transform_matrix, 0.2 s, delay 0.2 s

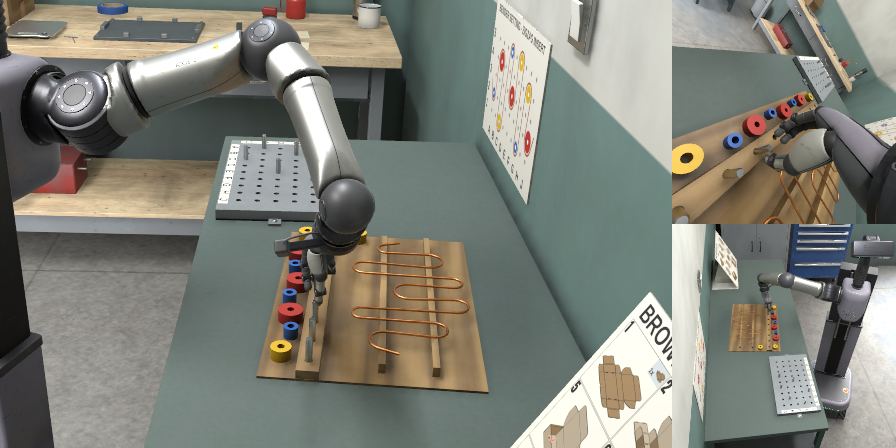R 66 -524 73, 1 0 -100, 83 56 0, 24, tips 13 21 105, 20 58 105, 5 58 105, -8 34 56. Base. Camera -938 -889 689, 86 29 -43, 34 -94 4
matrix: -0.564 0.826 0.006 0.066 0.826 0.564 -0.001 -0.524 -0.004 0.004 -1.000 0.073; gripper: 0.024; thumb: 0.013 0.021 0.105; index: 0.020 0.058 0.105; middle: 0.005 0.058 0.105; ring: -0.008 0.034 0.056
base: 0.000 0.000 0.000

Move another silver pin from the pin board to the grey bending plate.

matrix: -0.564 0.826 0.005 0.068 0.826 0.564 -0.001 -0.523 -0.004 0.004 -1.000 0.044; gripper: 0.008; thumb: 0.013 0.030 0.105; index: 0.020 0.051 0.105; middle: 0.005 0.049 0.105
